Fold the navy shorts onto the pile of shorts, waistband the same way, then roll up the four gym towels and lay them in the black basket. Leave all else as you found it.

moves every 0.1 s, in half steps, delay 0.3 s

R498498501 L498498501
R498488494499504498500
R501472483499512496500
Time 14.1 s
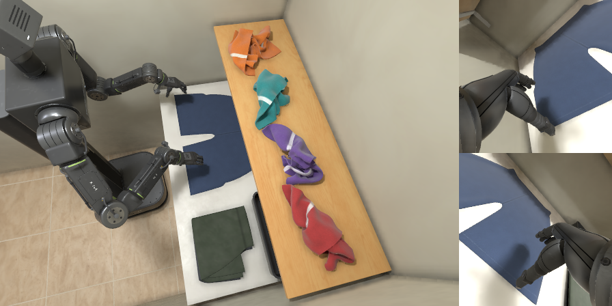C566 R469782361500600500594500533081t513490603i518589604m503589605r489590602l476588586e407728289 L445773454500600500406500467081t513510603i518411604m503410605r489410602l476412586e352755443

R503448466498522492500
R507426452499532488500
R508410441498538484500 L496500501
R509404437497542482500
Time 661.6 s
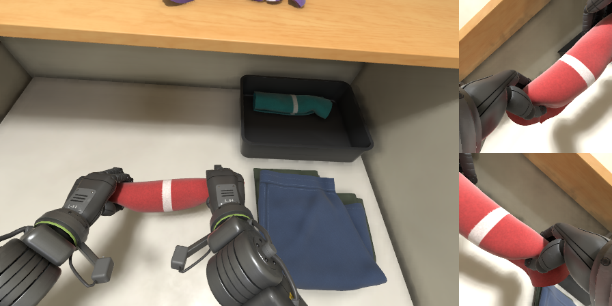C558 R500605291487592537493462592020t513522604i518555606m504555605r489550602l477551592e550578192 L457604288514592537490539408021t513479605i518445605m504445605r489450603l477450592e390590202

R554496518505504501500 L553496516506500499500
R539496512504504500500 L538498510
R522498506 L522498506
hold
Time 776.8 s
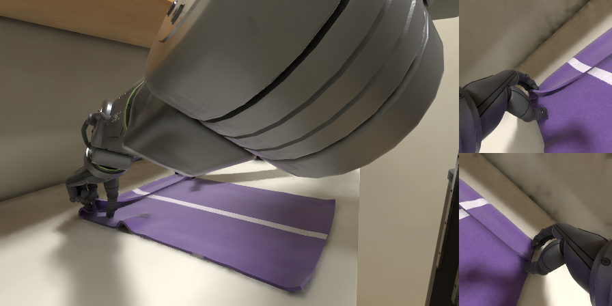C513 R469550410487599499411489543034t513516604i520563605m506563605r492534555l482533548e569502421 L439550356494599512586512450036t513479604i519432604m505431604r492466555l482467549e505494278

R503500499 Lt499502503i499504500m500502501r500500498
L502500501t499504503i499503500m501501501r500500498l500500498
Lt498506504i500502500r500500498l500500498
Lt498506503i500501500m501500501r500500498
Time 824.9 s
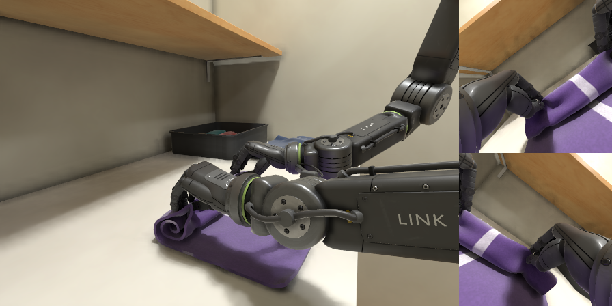C513 R502541377428567519439426529000t513527604i518540605m503539606r489538602l477540592e611504397 L484542343445567549558574465000t513471603i518459605m503460606r490462602l476460592e577505271

R518514491495498487500 L520516492493502488500
R512512493496498488500 L513512495494502491500
R507508497 L509508497495500494500
R504504498498500496500
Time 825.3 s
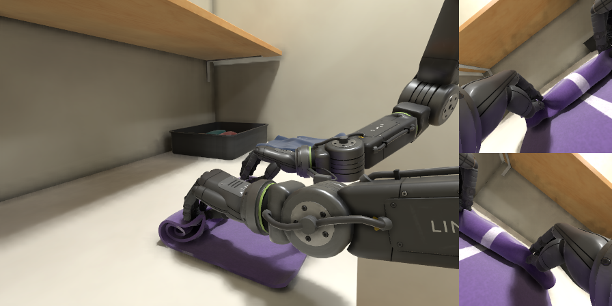C513 R507544375432571517435430530000t513527604i518540605m503539606r489538602l477540592e615505396 L489544340448571547561570462000t513471603i518459605m503460606r490462602l476460592e580504268

R503502499 L503502499
hold
hold
hold
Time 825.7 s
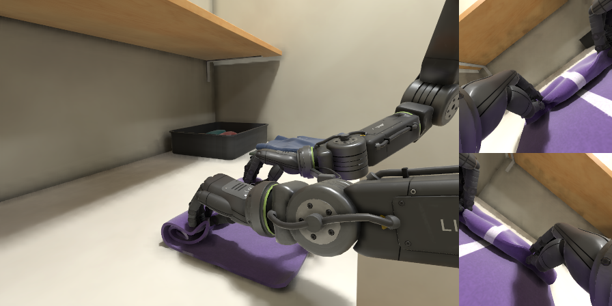C513 R509546374436575515431434531000t513527604i518540605m503539606r489538602l477540592e616505396 L490546340452575545563566459000t513471603i518459605m503460606r490462602l476460592e580504266

R507500497496500485500t505539478i496477486e503500507 L507500497491502489500t505462478
R512500496490498472500t503530486i498487493m500496496r499506501l498505501 L511500495482504476500t503472486i498514492m501505495r499494501l498495501
R516498491486496459500t500508498i500507500m500513500r499515502l497517502 L516498491475504466500t500494498i499494500m500485501r499486501l498483502
R517496490484496455500t499489501i500522501m500524500r500524501l499522501 L516496491473504462500t499513501i500480500m500480499r499476500l500477501
R513496492484494455500t499484501i499519500r501518500l501521499 L514496493471504461500t500518501i500481500m500477500r500482499
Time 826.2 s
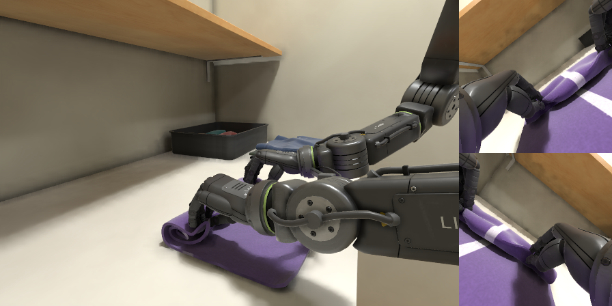C513 R509546374438577515429437532000t513527604i518540605m503539606r489539602l477540592e616505396 L491546340454577544565563457000t513471604i518458605m503460606r489461603l476460592e580504266

R508496496484494455500t500483501i499519499m501517499r502509498l502512498 L509496497471504461500t500519501i500480498m500485498r501490499l502491499e439488473
R504498498484494453500t500493500i500508499m501506499r501506499l502505498 L504498501471504461500t500508500i500492499m500494499r501494499l502494499e430490482
R501498498484494453500i500503500l501502499 L502498501471504461500i500498500
R498498499484494453500m500499500 L499498502471504461500t500499501i500502501
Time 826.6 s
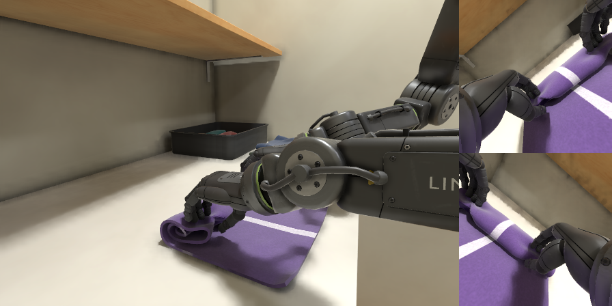C513 R512546372458591506416459535031t512517605i518560606m503561606r489561603l476564593e616505398 L493547338472591532575541448031t513482604i518439606m504438606r489440602l476438593e576502261

R498496499484496455500 L499496502473506462500t500499500
R498490499488496465500 L499490502477504470500t500499500
R499484502491496474500 L499484502483504479500m500500501r500498501
R496476502494498481500 L497476505488502485500
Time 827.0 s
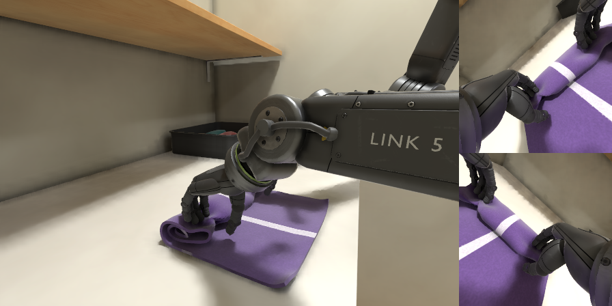C513 R513547372483598497407485534039t513514605i517565605m504565605r490565602l477567592e610503402 L494547338493598517580516442039t513487605i518435605m503435605r489436602l477433592e565501259

R491470506495498487500 L493470507492502487500
R483464510495500487500 L483464510492502487500
R473460515495498487500e451480515 L473460515490502486500
R462466520496498485500e438470523 L462464520489502488500r500501500
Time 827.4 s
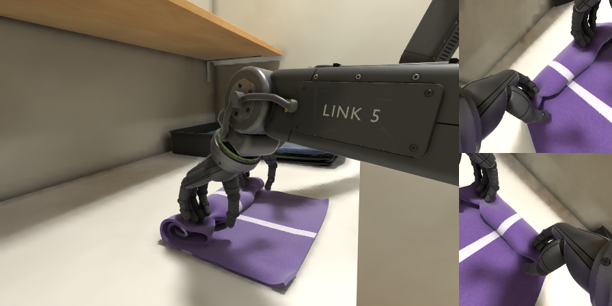C513 R512544372498600491406501533039t513514605i517565605m504565605r490565602l477567592e604502403 L494545338505600507580500440038t513486604i518435606m503435606r489435603l477433592e557500261

R454472525495498487500e432462529 L454472525491502489500
R457482524496500488500e439464526 L457480524493502493500
R465488520e452470521 L465488520495500494500
R479492513498500496500 L479492513498500496500
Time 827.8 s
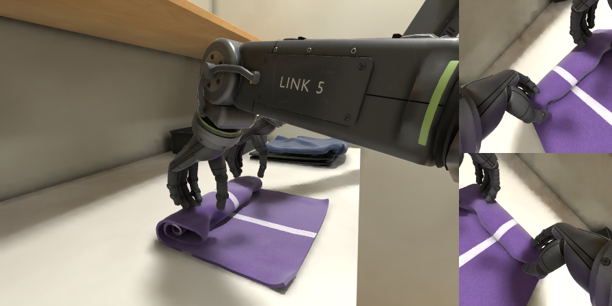C513 R508539374505599489406509532038t513514605i517565605m504565605r490565602l477567592e597499405 L489539340512599502579491439038t513486604i518435606m503435606r489435603l477433592e549499265

hold
hold
R502498501
hold
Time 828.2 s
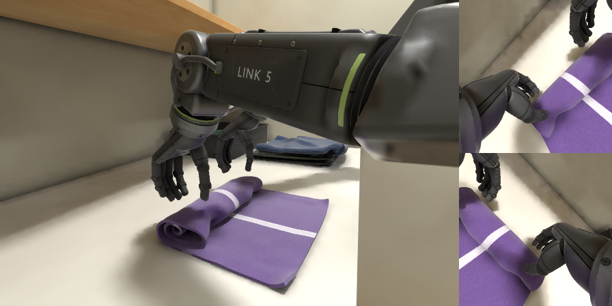C513 R502537377510599487406514532038t513514605i517565605m504565605r490565602l477567592e589494409 L484537343516599499578486439038t513486604i518435606m503435606r489435603l477433592e542498271

hold
R498504503501500498500t500501500i500499500r500499500l500499500 L496504502498500499500l500501500
R492510504499500497500e484488506 L491508506
R488518507499500494500e476482508 L484516509495500497500
R484524509497500493500e473480508 L480522511496500495500
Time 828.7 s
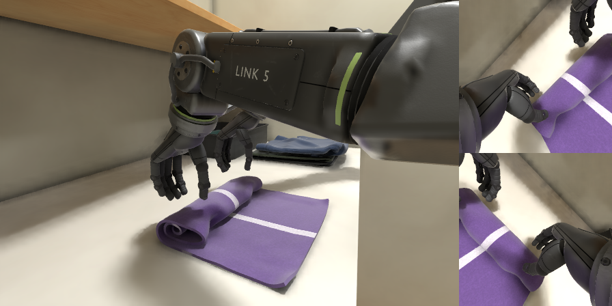C513 R502537377510599486406514532038t513514605i517565605m504565605r490565602l477567592e589493409 L484537343516599499578486439038t513486604i518435606m503435606r489435603l477433592e542498271

R487530508497500493500 L483530510496500495500
R491534506 L488534507496502495500
R497538501499500497500 L495536504
R501538498 L499536502
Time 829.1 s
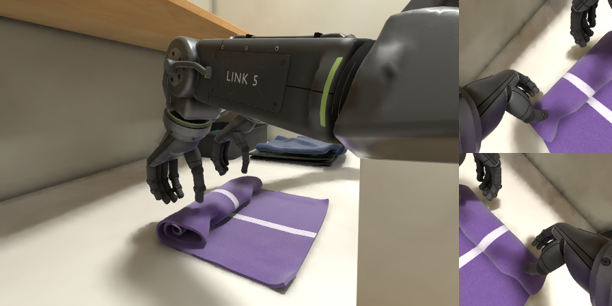C513 R501539378512598486407516532037t513514605i517564605m504565605r490564602l477566592e586491410 L481540344518598497578484439038t513486604i518435606m503435606r489435603l477434592e540498274

R503536499 L502536501
R503530499 L503532499
R502524501 L503526499t500499500
R502518501 L503520499
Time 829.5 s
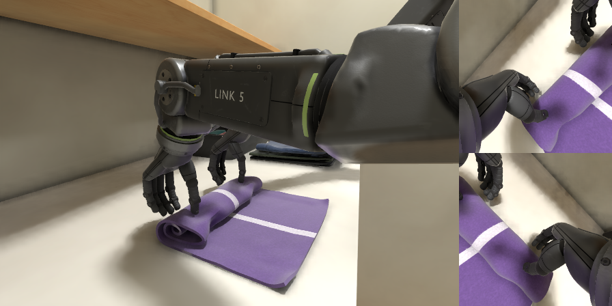C513 R499545379515598485407519532037t513514605i517564605m504565605r490564602l477566592e584491409 L480545345521598495577481439038t513486604i518435606m503435606r489435603l477434592e538498277

R502512501
hold
Lt499500501
Rt499501500
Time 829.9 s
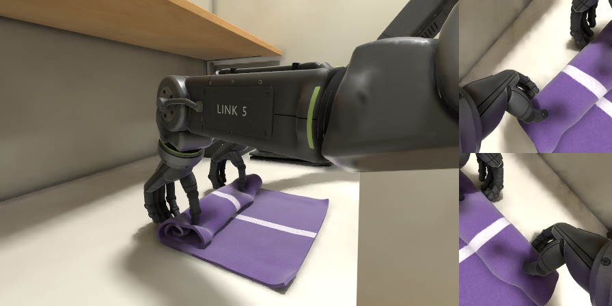C513 R499549379515598485407519532038t513514605i517564605m504565605r490564602l477566592e584492407 L480550345520598495577481439038t513485604i518435606m503435606r489435603l477434592e539498277

hold
Rt498501500
Rt499505500i500495500m500495500r500495500l500494500 Lt500496500i500506500m500506500r500506499l500503500
L501506498
Ri500495500m500495500r500495500l500495500 Lt500496500i500506500m500506500r500506500
Rt499500500i500494500m500495500r500495500l500495500 Lt500495500i500506500m500506500r500505500l500503500
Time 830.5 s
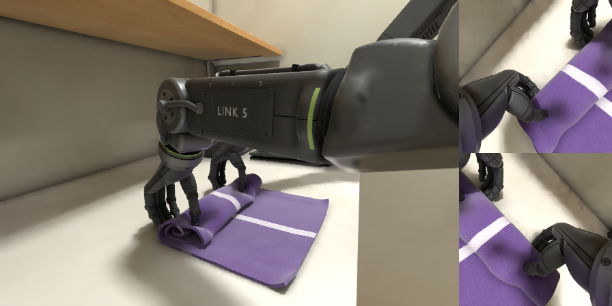C513 R499550379515598485407519532038t513514604i517564605m504565605r490564602l477566592e584492407 L480550345521598495577481439037t513485605i518435606m503435606r489435603l477434592e539498278

Ri500494500m500496500r500495500l500495500 Lt499500500i500506500m500506500r500505500
Ri500494500m500495500r500495500l500495500 Li500507500m500506500r500505500l500503500
R502506501i500494500m500495500r500495500l500495500 Li500507499m500507499r500505500l500504500
Ri500494500m500495500r500495500l500495500 Li500508499m500507499r500505500
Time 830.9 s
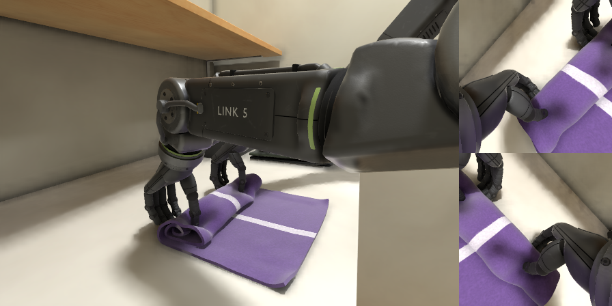C513 R499550379515598485407519532031t513515604i517558606m504559605r490558602l477559592e584492407 L480550345521598495577481439030t513484605i518442606m504442606r489442602l477437592e539498278

Ri500493499m500495500r500495500l500495500 L504506498i500507499m500507499r500505500l500504500
Ri500493499m500495500r500495500l500495500 Lt500498500i500506500m500506500r500505500l500505500
Ri500493499m500495500r500495500l500495500 Li500507500m500506500r500505500l500506499
Ri500494500m500495500r500495500l500495500 Li500508499m500507499r500506500l500506499
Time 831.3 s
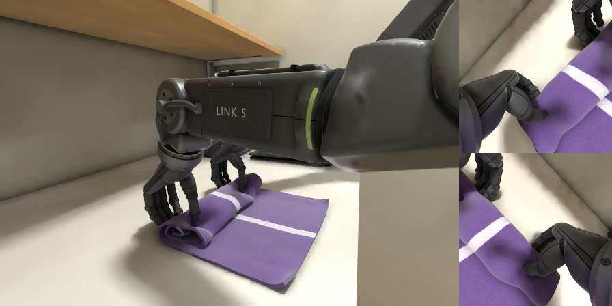C513 R499550379515598485407519532026t514513604i517552606m504552605r490552602l477553592e584492407 L480550345521598495577481439025t513486605i518448606m503449606r489449602l477442592e539498278

Ri500494499m500495500r500495500l501495500 Li500509498m500507499r500506500l500506500
Ri500492498m500495500r500494500l501495500 Li499509498m500508499r500506499
Rm500495500r500494500l501495500 Lt500493500i499504499m500502499r500506499l500506500
Rm500495500r500495499 Lt501474495i498513495m501506496l500509500
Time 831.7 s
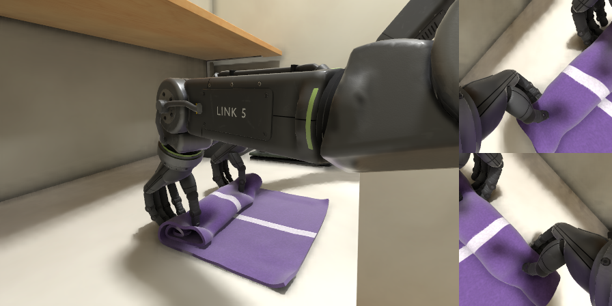C513 R499550379515598485407519532021t514513604i518546606m504546605r490546602l476546592e584492407 L480550345520598495577481439022t513488605i518453607m503454607r489454603l477448591e539498278

Rt499513499i499494498m500498499l500498500 Lt503458486i497520490m501510493
Rt501531492i498486493m500494496 Lt505451478i497525486m501513492
Rt503545482i497478488m501490493r500499500 Lm500513493
Rt504548478i497476486m501488493 Lt505455478i496524485m499514493
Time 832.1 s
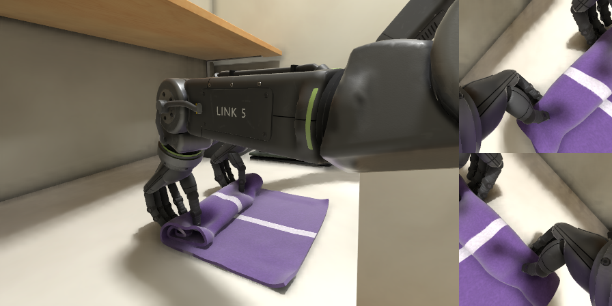C513 R499550379515598485407519532018t514511605i518542606m504541606r490540603l477541592e584492407 L480550345521598495577481439018t513488605i518458606m503458606r489459603l476456592e539498278

Lt505455478
Ri496476485m502487493
R502504501501500503500t504545477i496475485m501486493 L501506498502498504500t505454477
R503502502503500509500 L502502497506498509500
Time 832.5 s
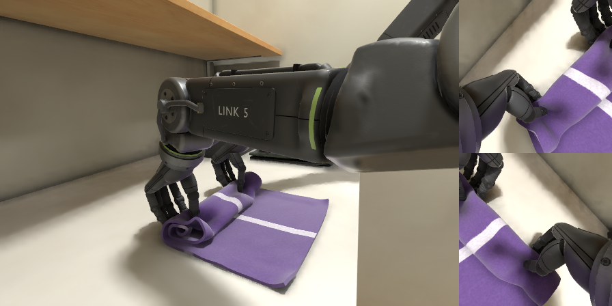C513 R499550378515598485407519532010t514518604i518541605m503540605r489539603l477540592e584492407 L480550345520598495577481439010t513482604i518460605m504460605r488460603l477460592e539498278

R504496501506502519500t505546476m502486492 L505498496512498515500
R507490500510502528500 L506490495518498524500
R510484500512504535500t505546476 L509484494523496530500
R511478498514504541500 L509480494527496535500t505454477m501513492
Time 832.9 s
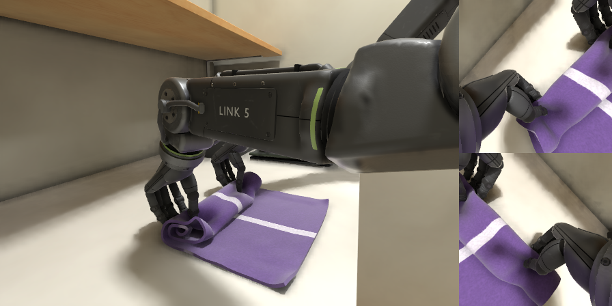C513 R499550378514598485407518531009t514519604i518541605m503540606r489540603l477540592e584492407 L480550345519598496577482439009t514482604i518460605m504461605r488460603l477460592e539498277

R514476497515504542500 L512478493529496536500
R513474495514504543500 L513476492527496538500
R516474494514504543500e549520499 L516474491527496538500
R516474494516504545500e548518497 L517474490527496538500
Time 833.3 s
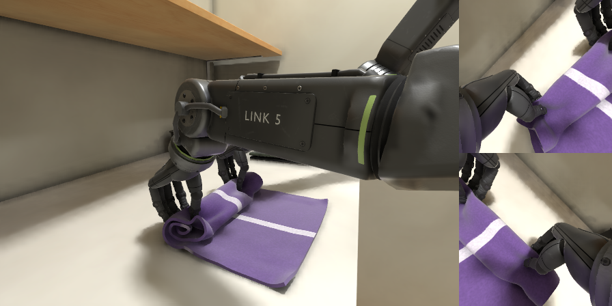C513 R500547378498600491406501534008t514520604i518541605m503540606r489540603l477540592e591495408 L480548345506600507579500439007t514480604i518459605m504461605r489460603l477460592e546500272

R517474492516504545500t504544476 L518474491527496535500
R520476492514504543500 L520476489527496535500
R521478490514504543500 L520478489527496535500
R523480491514504543500 L522480489527496538500
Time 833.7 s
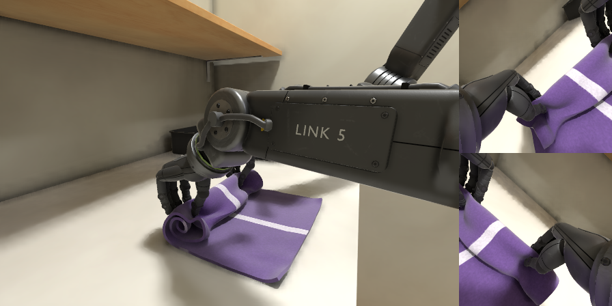C513 R501543378475597500409477535007t515521604i518541605m503540606r489540603l477540592e599498408 L481544344486597522578525443007t514478604i518458606m503460606r489460603l477460592e556502266

R525482488516504545500 L526482486527496538500
R528488487514504543500 L530488484527496538500
R531492483514504541500 L534494482525496534500
R534500482511504537500 L536502479523496530500
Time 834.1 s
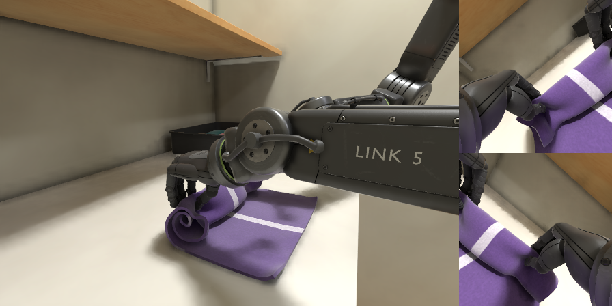C513 R503540377454588508418454534006t515522604i518542605m503541607r489540603l477540592e606501406 L484540343468588535573547450006t514476604i518457606m503459607r489460603l477460592e567503264

R535504480510502531500 L538506480519496525500
R537508481508502524500 L538510480515496520500m502516490
R537508481505502518500 L537510481510498514500
R537512481 L537512481
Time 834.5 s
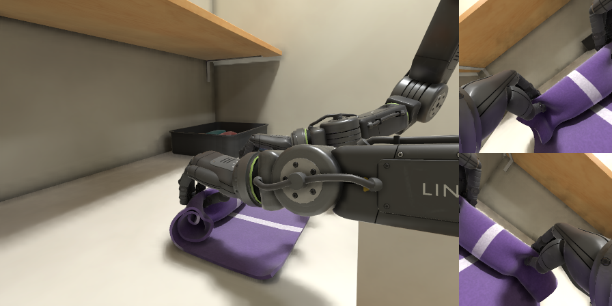C513 R507538375436575516431435531006t515523604i518542606m503541607r489539603l477540592e613504402 L488538341452575546563566459006t514476604i518456606m503458607r488460603l477460592e578503264

R535512480e514502497 L537512481
R535514480500500500500 L537514481500500500500
R536514483499500497500 L536514483498500496500
R536514483499498494500 L536514483495500494500
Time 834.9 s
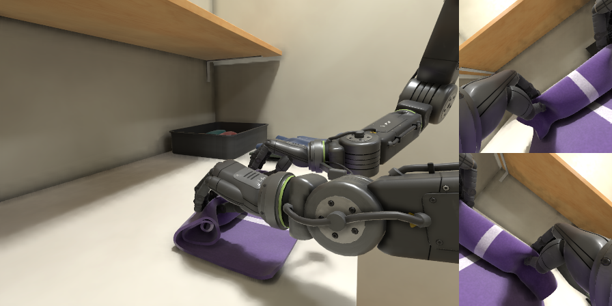C513 R512539372429567519438427529006t515523604i518542606m503541607r489539603l477540592e616504400 L493540338445567550557574464006t514475604i518456606m503458607r488460603l477460592e586503265

R533514484497498491500 L533516484494500491500
R527516485496498488500 L529516486492500490500
R522518489495500487500 L522516489492502490500
R514516493496500488500 L516514491492502490500
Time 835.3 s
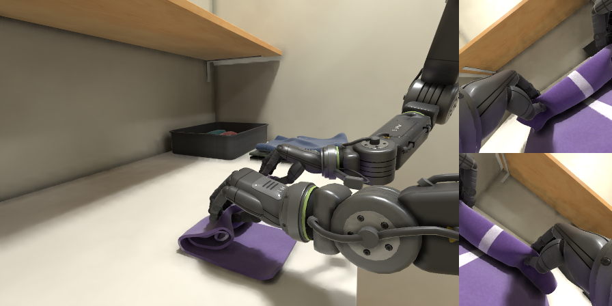C513 R517542369429568519438427529006t515523604i518542606m503541607r489539603l477540592e619505399 L499542335446568549558573464006t514475604i518456606m503458607r488460603l477460592e590501263

R509512497 L511512495
R506506499499498494500 L507508497496500495500
L503504499
R503502499
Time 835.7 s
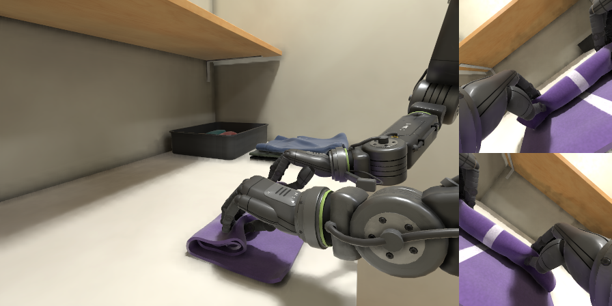C513 R521544367434573516433433531006t515523604i518542606m503541607r489539603l477540592e622505399 L503545333450573546562568460006t514476604i518456606m503458607r488460603l477460592e592500261

hold
hold
R507500497495500487500t504542477 L507500497492502487500t504460478
R511502495489498471500t502536483i497481490m502492494r499504500l499504501 L512502493482502476500t503466484i497520489m501509493r500497500l499496501
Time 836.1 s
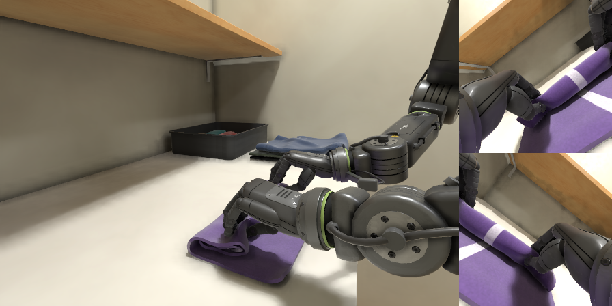C513 R522545367436575515431434530006t515523604i518542606m503541607r489539603l477540592e622505399 L503546332452575545563566459006t514476604i518456606m503458607r489460603l477460592e592500260

R517500492485498458500t499516495i499501499m500510500r499515501l497514502 L517500492475504466500t500486496i499499499m500491500r499487501l498486502
R517498492484496455500t498495500i500519500m499522500r499523501l499523500 L518498491473504462500t499507501i499484501m501480499r499480500l499476500
R513496492484496455500t497489501i499521500m497520499r501522500l501522499 L513496495471504461500t498512501i499481500m502481500r500482500l501481499
R506496495484494455500t498486500i499518497m498516497r502513499 L507496497471504461500t498514500i499483497m503484497r502490499
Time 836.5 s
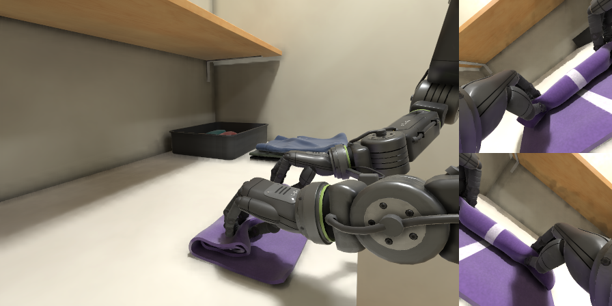C513 R523546366442581513425442532007t515523604i518543606m506542607r489541602l476542592e623505399 L504546332458581541567559455007t514476604i518456606m501457606r488458603l476458593e592499259

R502496497484494453500t499491500i499511498m499509498r501506499e466494518 L503496499471504461500i500488496m502492498r502492499l502493499
R498496499484494453500t500498500i500503500m500503500 L502496501471504461500t500502500i500496499m501497500
R498496499484494453500i500499501m500499501 L501496503471506461500i500501501
R498494499484494455500t500502500i500497501 L499496502471506461500t500498500i500503501r500499500
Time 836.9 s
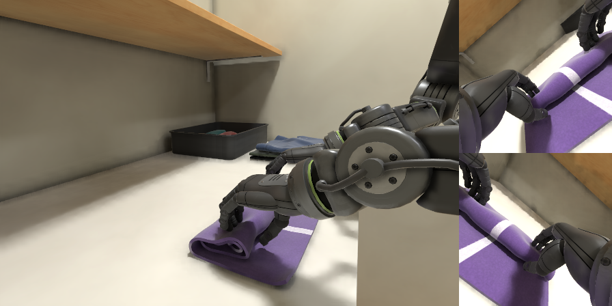C513 R525546365464593504413465535039t512514604i518565605m503565605r490564603l476566592e623505400 L507546330477593528577535446039t512486604i517435605m504435605r489439602l476437592e587498254

R498490499488496465500 L499490502477504470500m499501500
R497484501491498474500 L499484502483502479500t500499500i500502500
R496478502492498483500m501499500 L496476502488502485500m499501499
R491468506495498487500 L492470504492502490500
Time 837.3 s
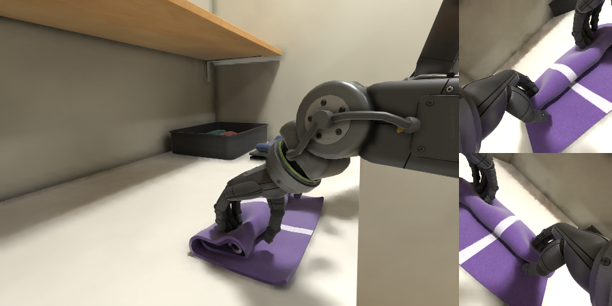C513 R526546364488599495406491534040t512513604i517566605m503566605r489566602l476567592e616504402 L507546330498599513580509440040t512487604i517434605m504434606r490434602l477433592e576499253

R480464511498500496500 L480462511498500496500
R469460517502500501500 L468462519502500501500
R457466524 L454464525
R449470528500500500500e455486513 L449470528500500500500
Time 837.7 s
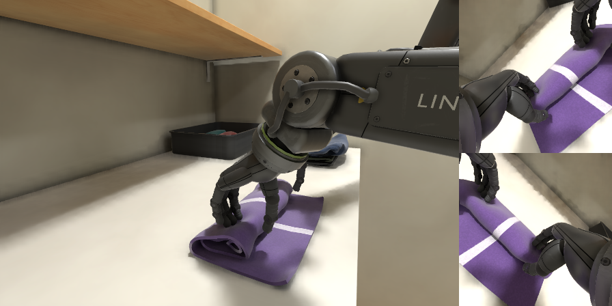C513 R525542365499600490406502533039t512514604i517565606m504565605r489566602l476567592e612503403 L507543331507600506579498439038t512486604i517435605m503435605r490434602l477433592e569499255

R452480528499500497500 L450480527497500498500m501500501
R460486524498500496500 L460488524
R475494515 L474494514497500498500
R488496507
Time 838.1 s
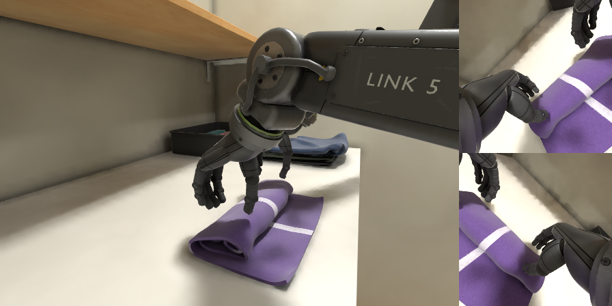C513 R518537369498600491406501533038t512514604i517565606m504565605r489566602l476567592e606502404 L499537334506600507580499439038t512486604i517435605m503435605r490434602l477433592e563500258

L499496502
hold
hold
hold
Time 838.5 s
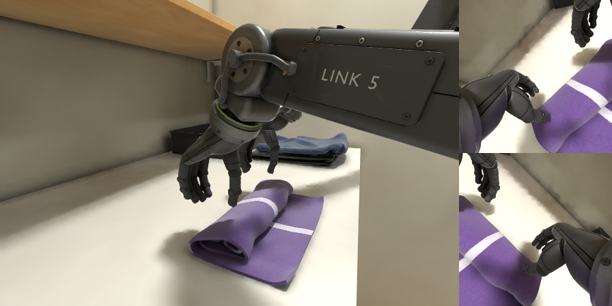C513 R514536371500600490406503533038t512514604i517565606m504565605r489566602l476567592e601500406 L495536337508600505579497439038t512486604i517435605m504435606r490434602l477433592e557501262

hold
R499500502 L499498502 B498500500
R495500504 L495498504 B496500500
R492498504 L491498506 B494500500
R488498507 L488498507 B493500500
R483498510 L483500510 B491500500
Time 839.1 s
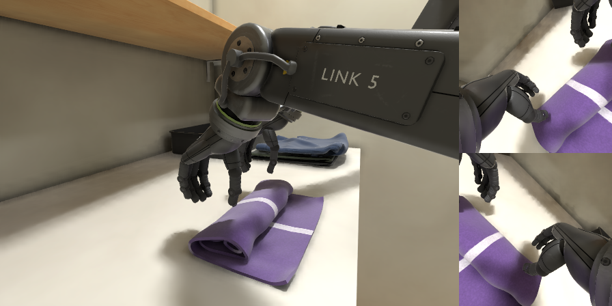C513 R513536371500600490406503533038t512514604i517565606m504565605r489566602l476567592e601500405 L495536337508600505579497439038t512486604i517435605m504435606r490434602l477433592e557501263

R479500513 L478500511 B490500500
R475498515 L475498515 B488500500
R473498515 L473498515 B487500500
R470498516 L470498516 B486500500
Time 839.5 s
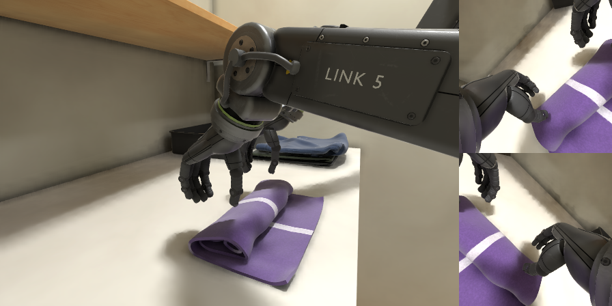C513 R514536371500600490406503533038t512514604i517565606m504565605r489566602l476567592e602499404 L496536337508600505579497439038t512486604i517435605m504435606r490434602l477433592e558501263

R467498516 L467498516 B485500499
R465498520 L464498517 B484500499
R465500520 L463498519 B483500500
R464498521 L462498520 B483500500
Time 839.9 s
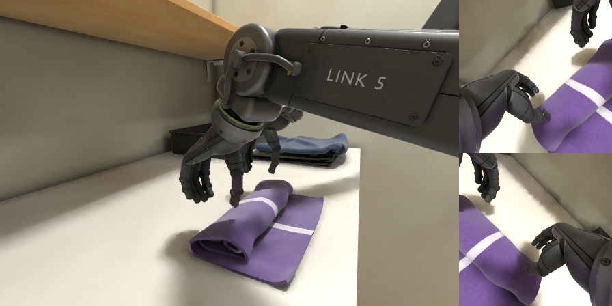C513 R514536371500600490406503533038t512514604i517565606m504565605r489566602l476567592e604498402 L496536337508600505579496439038t512486604i517435605m504435606r490434602l477433592e559501264

R462498520 L462498520 B483500500
R462498520 L462498520 B483500500
R462498520 L462498520 B483500500
R465498520 L465498520 B483500500
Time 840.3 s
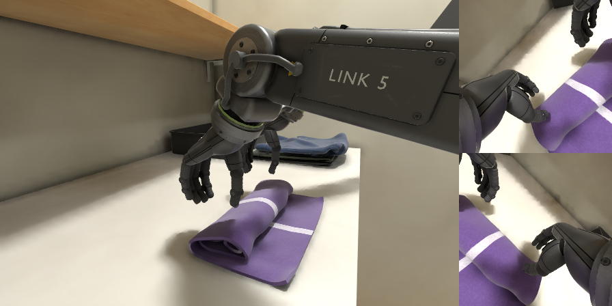C513 R514536371500600490406504533038t512514604i517565606m504565605r489566602l476567592e606497399 L496537337508600505579496439038t512486604i517435605m504435606r490434602l477433592e560500265

R466496518 L468498519 B484500500
R467498516 L469496517 B485500500
R469498517 L470496516 B487500499
R472500517 L471498514 B488500499
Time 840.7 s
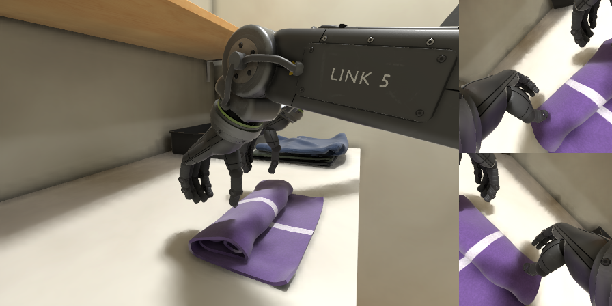C513 R514536371500600490406504533038t512514604i517565606m504565605r489566602l476567592e607494395 L496537337508600505579496439038t512486604i517435605m504435606r490434602l477433592e562499266

R474498514 L474498514 B489500500
R480498511 L478498511 B490500500
R484498509 L483498510 B492500500
R487498508e483488503 L487498508 B494500500
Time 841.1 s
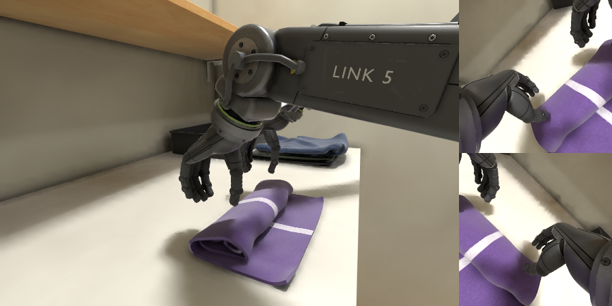C513 R514536371500600490406503534038t512514604i517565606m504565605r489566602l476567592e608492392 L495536337508600505579496439038t512486604i517435605m504435606r490434602l477433592e563498268

R491498506 L490498508 B496500500
R494500505
hold
R500498500
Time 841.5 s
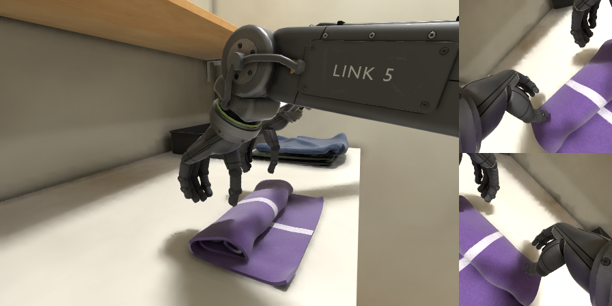C513 R514536371500600490406503533038t512514604i517565606m504565605r489566602l476567592e609491390 L495536337508600505579497439038t512486604i517435605m504435606r490434602l477433592e563497269

hold
hold
hold
hold
